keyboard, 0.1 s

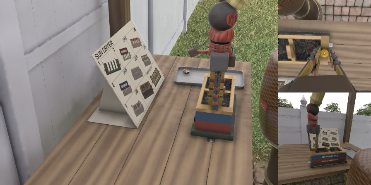R 233 543 958, 1 100 0, -20 0 -98, 27. Camera 672, -1 47 88, 100 2 0

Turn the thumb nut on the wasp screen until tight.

> e12 x5
